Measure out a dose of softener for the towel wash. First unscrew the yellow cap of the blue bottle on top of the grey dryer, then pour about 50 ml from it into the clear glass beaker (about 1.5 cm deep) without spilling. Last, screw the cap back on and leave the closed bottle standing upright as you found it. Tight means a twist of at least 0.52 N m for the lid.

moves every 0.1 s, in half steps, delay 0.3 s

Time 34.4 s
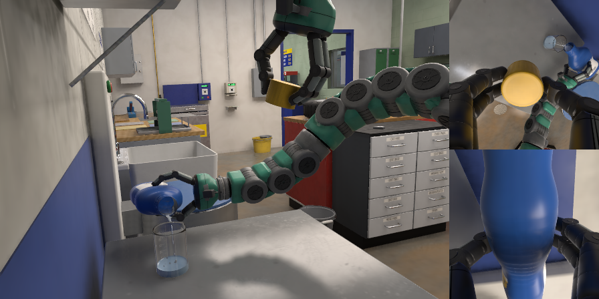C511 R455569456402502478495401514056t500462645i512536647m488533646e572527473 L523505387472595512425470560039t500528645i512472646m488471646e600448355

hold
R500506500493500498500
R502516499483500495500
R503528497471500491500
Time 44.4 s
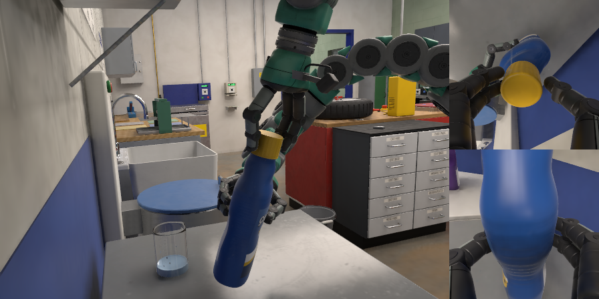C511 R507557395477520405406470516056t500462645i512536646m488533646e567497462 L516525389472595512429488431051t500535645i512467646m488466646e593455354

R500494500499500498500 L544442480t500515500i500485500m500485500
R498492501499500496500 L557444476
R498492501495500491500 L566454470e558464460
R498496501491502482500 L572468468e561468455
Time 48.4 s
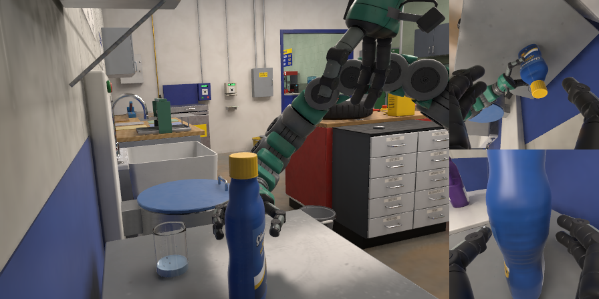C511 R507567401481514403402500519094t500444646i512555647m488555647e562509470 L545507377472595512429488431099t500559646i512442646m488442646e620440338

R518472598
R518468593
R517460579
R513458561
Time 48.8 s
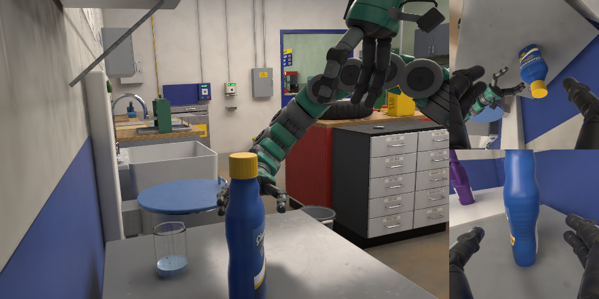C511 R511562419481514403402499519104t500439645i512560647m488560647e567507481 L545507377472595512429488431099t500559646i512442646m488442646e620440338

R504464537
R502472516
hold
R500496500
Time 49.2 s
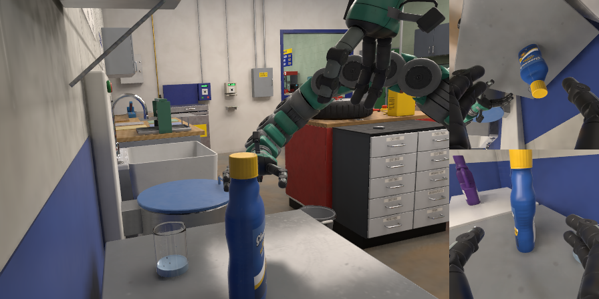C511 R514554434481515403402500519105t500439645i512560647m488560646e574503493 L545507377472595512429488431099t500559646i512442646m488442646e620440338

R500500500
hold
hold
hold
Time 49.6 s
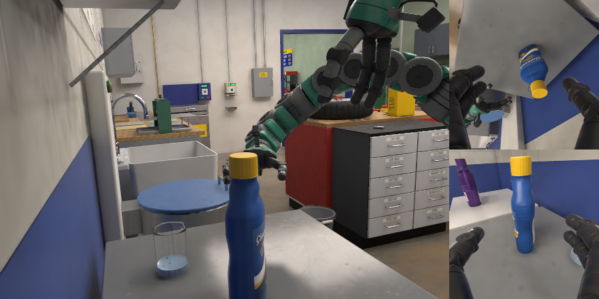C511 R514552435481514403402500519105t500439645i512560647m488560646e575502493 L545507377472595512429488431099t500559646i512442646m488442646e620440338

hold
hold
hold
hold
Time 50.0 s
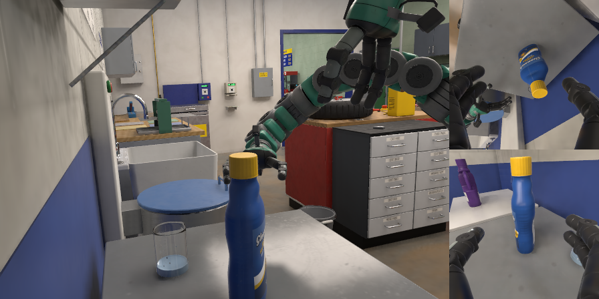C511 R514552435481514403402500519105t500439645i512560647m488560646e575502493 L545507377472595512429488431099t500559646i512442646m488442646e620440338

hold
hold
hold
hold
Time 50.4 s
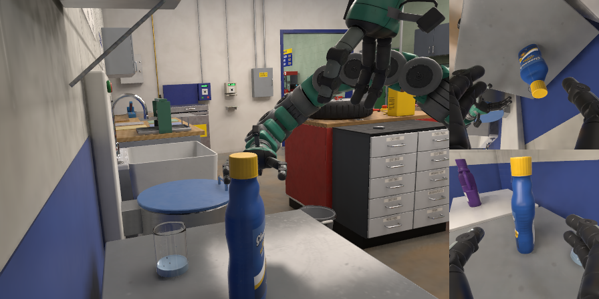C511 R514552435481514403402500519105t500439645i512560647m488560646e575502493 L545507377472595512429488431099t500559646i512442646m488442646e620440338

hold
hold
hold
hold
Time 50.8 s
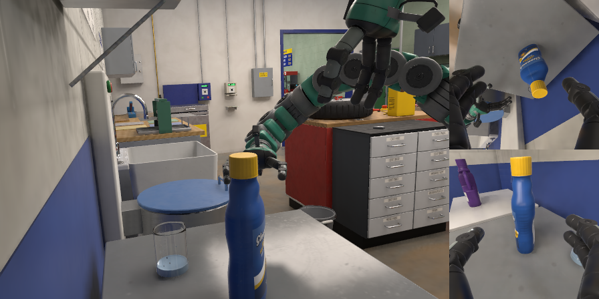C511 R514552435481514403402500519105t500439645i512560647m488560646e575502493 L545507377472595512429488431099t500559646i512442646m488442646e620440338

done
